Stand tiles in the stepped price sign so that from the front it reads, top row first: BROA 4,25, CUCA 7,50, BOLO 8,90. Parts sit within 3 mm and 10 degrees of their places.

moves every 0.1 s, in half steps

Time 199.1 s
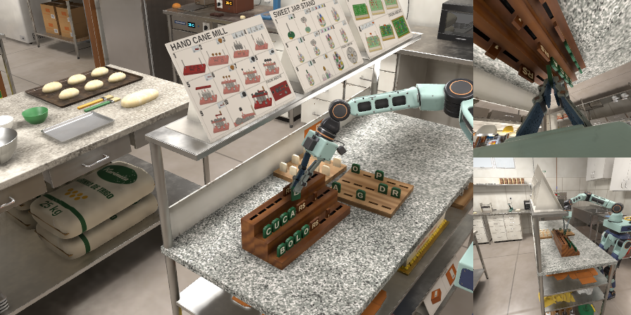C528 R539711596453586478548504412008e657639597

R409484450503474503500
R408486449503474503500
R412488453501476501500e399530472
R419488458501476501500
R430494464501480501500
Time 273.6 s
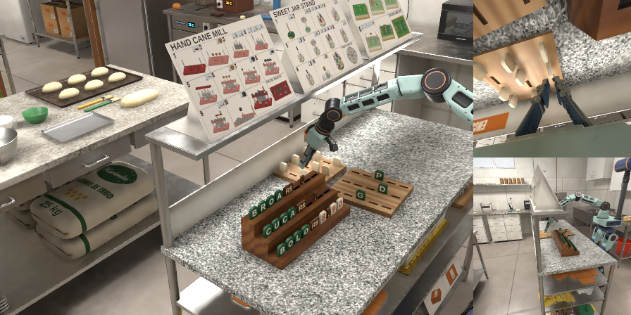C528 R557735677469591528434500425014e654639626

hold
hold
R501508499500500500511
R501518499
R500530500
R500534500
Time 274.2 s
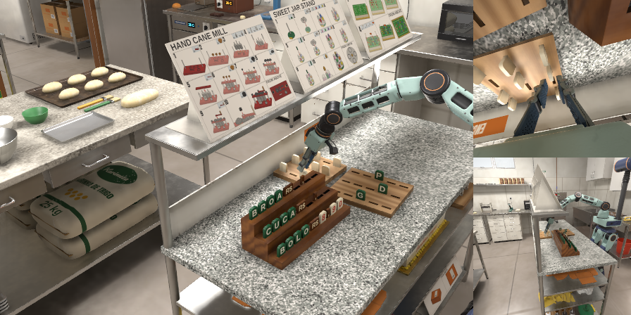C528 R557739677469591528433500425025e653641626

R501528501
R500520500
R500512500
R500506500
hold
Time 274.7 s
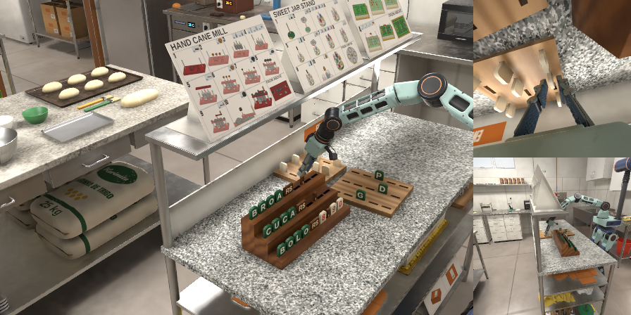C528 R557744677469591528433500425025e652644627

hold
R500500500500500500475
hold
hold
hold
hold
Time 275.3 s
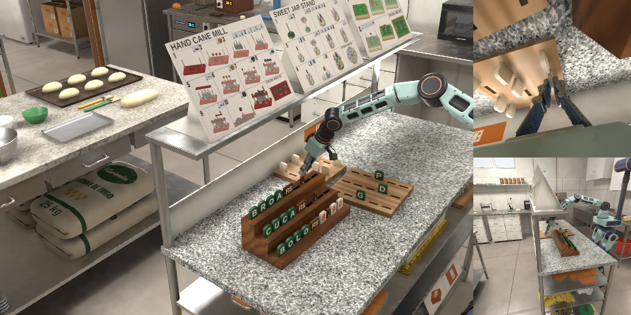C528 R557744677469591528433500425008e652644627

hold
R500496500
R500482500
R500466500
R501444499500502500500e513474499
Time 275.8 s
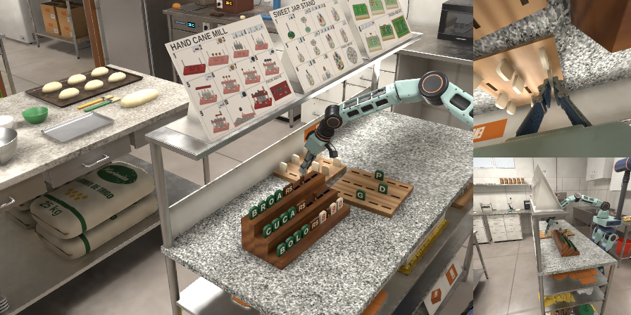C528 R557740677469591528433500425008e653641626

R502426493500506500500
R508424474499526499500
R514434453499546499500
R516442440500556500500
R519446437499560499500
